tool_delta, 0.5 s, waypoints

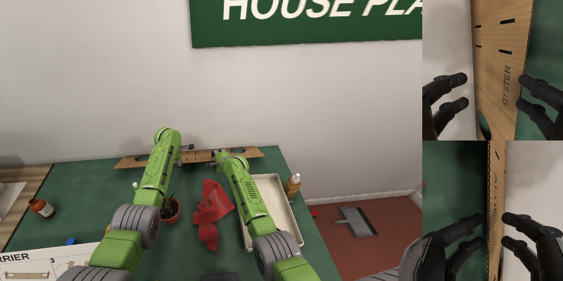R 29 743 604, -24 67 70, -11 -73 67, 24, tips 18 -20 147, 18 20 146, -18 19 147, -18 -20 147. L -168 713 605, -5 89 46, 9 46 -88, 65, tips 18 40 142, 18 -40 142, -18 -40 142, -18 41 141. Base. Head -6 45. Camera 1683, 0 71 70, 100 0 0

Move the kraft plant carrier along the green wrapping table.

R500500504500500500501t500500500i500500500m500500500r500500500 L500496503502501500499t500499500i500500500m500500500r500485500 B500500500
